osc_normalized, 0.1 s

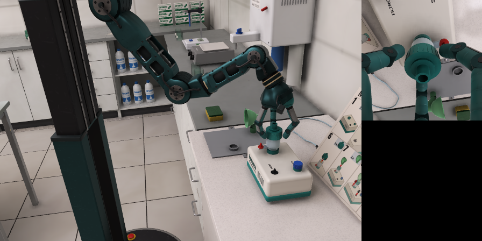R 578 -117 162, 0 0 -100, -85 53 0, 55, tips 0 -35 152, 31 18 153, -31 18 152. Base. Camera 418 -1030 682, -13 88 -46, 99 11 -7

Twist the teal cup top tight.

[0.000, 0.000, 0.000, 0.000, 0.000, 0.000, 0.39, 0.000, 0.009, 0.000, -0.006, -0.003, 0.000, 0.006, -0.006, 0.000, 0.000, 0.000, 0.000]
